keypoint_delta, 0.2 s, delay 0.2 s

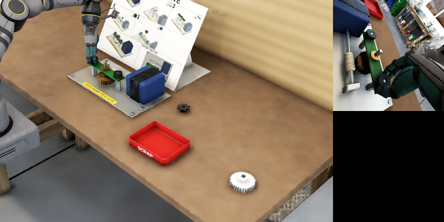R -231 979 1665, 0 100 0, -9 0 -100, 25, tips 12 19 105, 20 56 106, 5 57 105. Base. Camera 1058, 1 58 81, 100 -2 0

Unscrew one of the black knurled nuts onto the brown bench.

R501500499478500478520500523t502519495i499493498m500494498 B500500500
